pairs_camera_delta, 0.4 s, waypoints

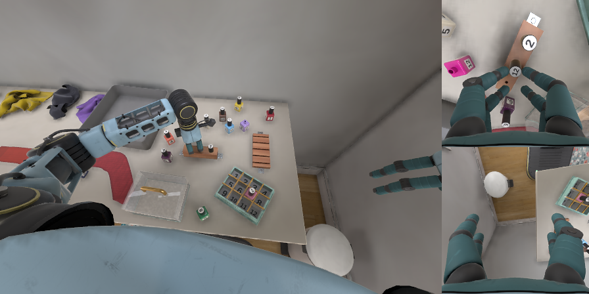R 397 85 350, 2 53 85, -97 -19 14, 112, tips 19 -66 131, 19 66 131, -19 66 131, -19 -66 131. L -103 -3 673, 2 53 85, 31 80 -51, 19, tips 18 18 131, 19 -18 131, -19 -18 131, -19 18 131. Base. Camera 645, -2 -53 -85

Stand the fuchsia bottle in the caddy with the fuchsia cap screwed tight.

R: position x=+0 y=+0 z=+0 rotation rx=+0.1 ry=-0.1 rz=+0.0 thumb thumb_x=+0 thumb_y=+0 thumb_z=+0 index index_x=+0 index_y=+0 index_z=+0 middle middle_x=+0 middle_y=+0 middle_z=+0 ring ring_x=+0 ring_y=+0 ring_z=+0 | L: position x=-1 y=+4 z=+6 rotation rx=+0.2 ry=+0.0 rz=-0.1 grip=-19 thumb thumb_x=+0 thumb_y=-8 thumb_z=-3 index index_x=+0 index_y=+14 index_z=-5 middle middle_x=+0 middle_y=+14 middle_z=-5 ring ring_x=+0 ring_y=-14 ring_z=-5 | base forward=+0 left=+0 turn_left=+0.0
